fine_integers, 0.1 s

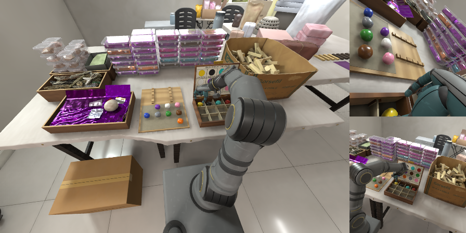R 484 -61 65, 1 0 -100, 71 70 1, 24, tips 12 14 105, 12 65 105, 6 37 53. Base. Camera 15 148 525, 62 -9 -78, -14 -99 0
48431,-6072,6527,12163,28907,77,2445,1245,1424,10477,1249,6541,10532,552,3718,5341,0,0,0

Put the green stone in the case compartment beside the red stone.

47002,-126,8250,12184,28948,53,2520,1256,1416,10478,1250,6466,10534,553,3705,5872,-4,-4,-1
